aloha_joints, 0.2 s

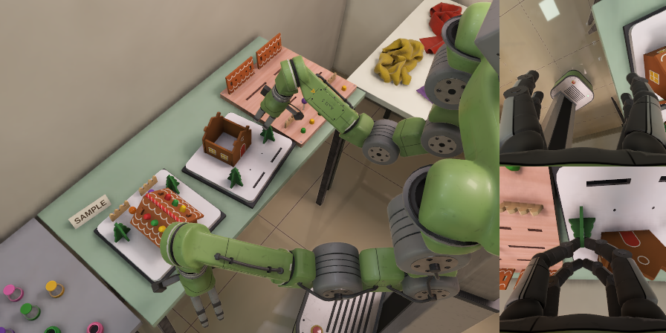R joints 4 -14 47 90 131 130 48, 523 -234 88, 33 -5 -94, 17 98 1, 1, tips 18 -9 146, 18 8 146, -18 5 146, -18 -6 145. L joints 20 -19 86 50 109 160 -133, 460 337 135, 0 0 -100, 74 -67 0, 126, tips 18 74 147, 18 -74 147, -18 -74 147, -18 74 147. Torso joints 726. Base. Camera 236 586 1100, 21 -52 -83, -92 -38 0
[0.355, -0.326, 1.499, 0.870, 1.908, 2.798, -2.327, 1.00, 0.018, 0.074, 0.147, 0.018, -0.074, 0.147, -0.018, -0.074, 0.147, -0.018, 0.074, 0.147, 0.068, -0.237, 0.823, 1.565, 2.291, 2.274, 0.845, 0.00, 0.018, -0.009, 0.146, 0.018, 0.008, 0.146, -0.018, 0.005, 0.146, -0.018, -0.006, 0.145, 0.726, 0.000, 0.000, 0.000]

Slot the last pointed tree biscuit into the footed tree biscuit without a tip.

[0.354, -0.325, 1.500, 0.869, 1.908, 2.798, -2.327, 1.00, 0.018, 0.074, 0.147, 0.018, -0.074, 0.147, -0.018, -0.074, 0.147, -0.018, 0.074, 0.147, 0.068, -0.237, 0.821, 1.565, 2.292, 2.272, 0.845, 0.00, 0.018, -0.010, 0.146, 0.018, 0.009, 0.146, -0.018, 0.006, 0.146, -0.018, -0.007, 0.145, 0.726, 0.000, 0.000, 0.000]
